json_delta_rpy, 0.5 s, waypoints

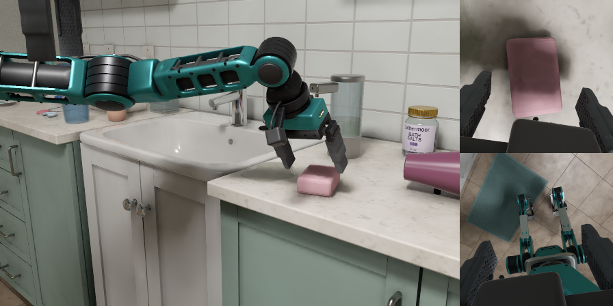R 347 0 1126, 0 0 -100, 0 -100 0, 94. L 706 210 917, 39 33 -86, 76 -64 10, 94. Camera 536 -560 1145, 3 96 -26, 100 -3 -1

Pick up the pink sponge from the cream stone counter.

{"left": {"position": {"x": 11.8, "y": 9.7, "z": -29.9}, "rotation": {"roll": 0.7, "pitch": -0.9, "yaw": 1.0}}}
